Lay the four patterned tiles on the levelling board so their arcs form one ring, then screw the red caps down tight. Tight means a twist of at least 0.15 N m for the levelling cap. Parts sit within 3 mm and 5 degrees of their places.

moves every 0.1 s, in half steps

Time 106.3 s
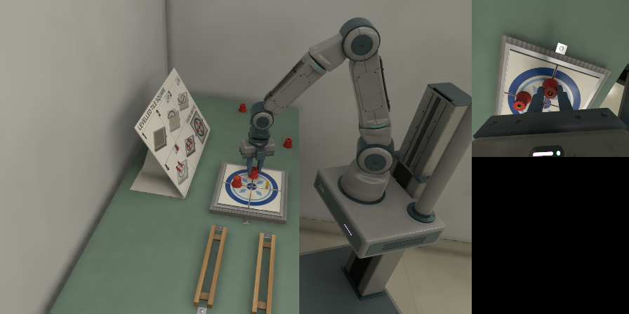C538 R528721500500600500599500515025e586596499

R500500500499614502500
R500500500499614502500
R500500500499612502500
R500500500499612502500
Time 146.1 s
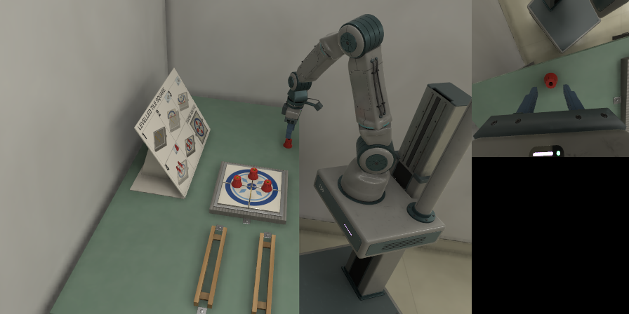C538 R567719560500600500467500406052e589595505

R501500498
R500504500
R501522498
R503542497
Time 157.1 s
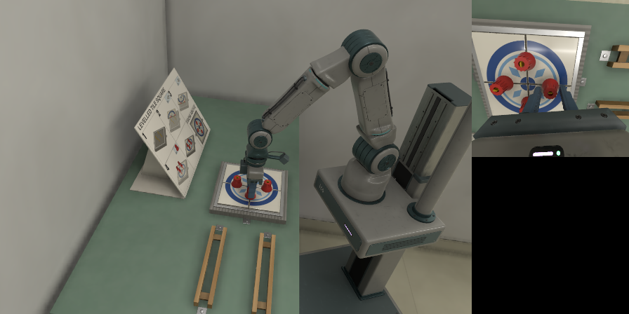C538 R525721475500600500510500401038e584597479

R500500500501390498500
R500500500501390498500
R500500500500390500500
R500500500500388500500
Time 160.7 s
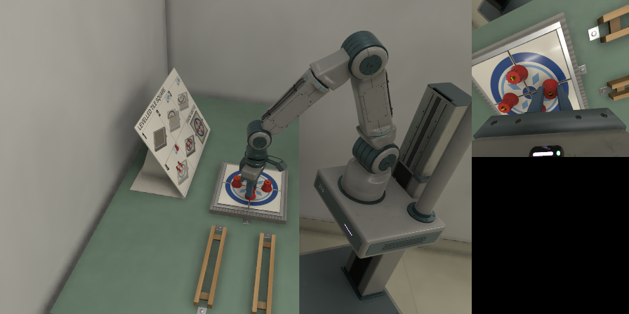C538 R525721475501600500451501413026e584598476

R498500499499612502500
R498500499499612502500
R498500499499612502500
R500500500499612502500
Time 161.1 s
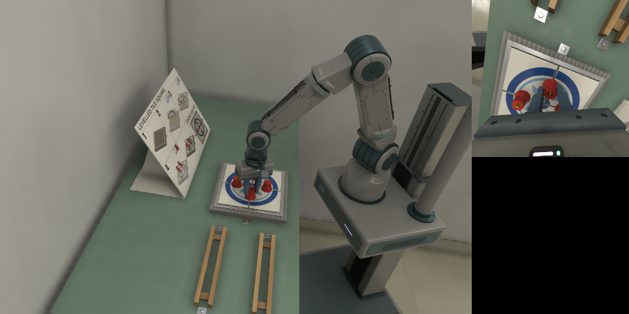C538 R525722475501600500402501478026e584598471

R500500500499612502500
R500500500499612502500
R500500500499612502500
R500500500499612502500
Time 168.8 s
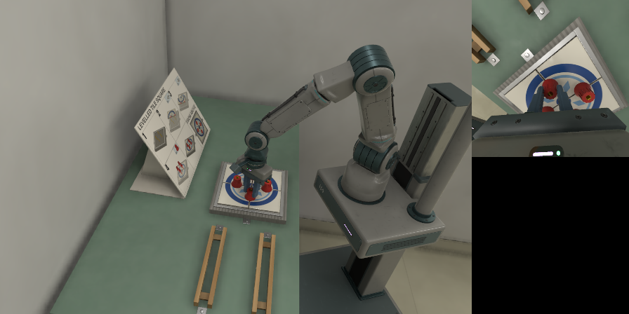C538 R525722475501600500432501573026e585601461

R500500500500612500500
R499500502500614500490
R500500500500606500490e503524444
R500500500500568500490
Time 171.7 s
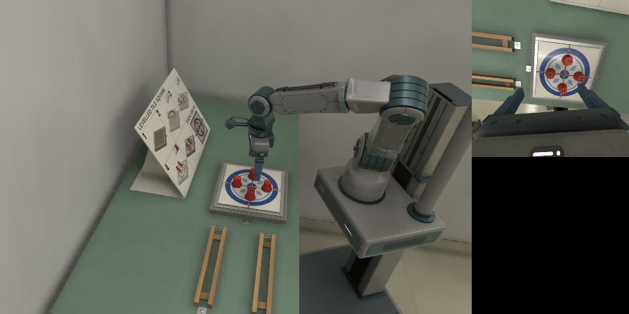C538 R524693475500600500490500599109e600607439

R500490500500476500500
hold
hold
hold
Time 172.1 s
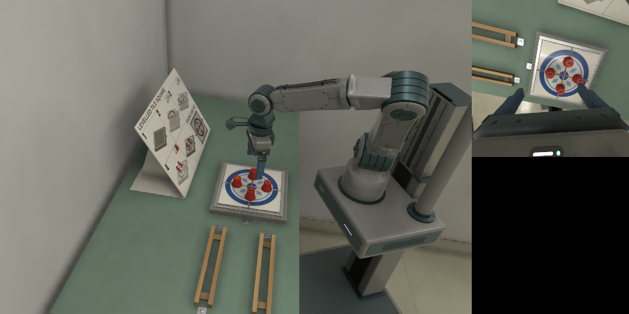C538 R524693475500600500482500598109e601605441

hold
hold
hold
hold
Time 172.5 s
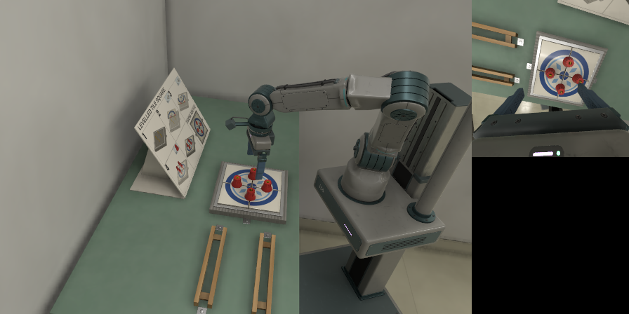C538 R524693475500600500483500598109e601605441

hold
hold
hold
hold
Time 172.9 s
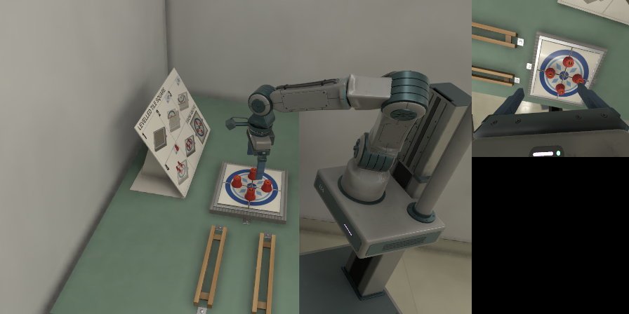C538 R524693475500600500483500599109e601605441

done
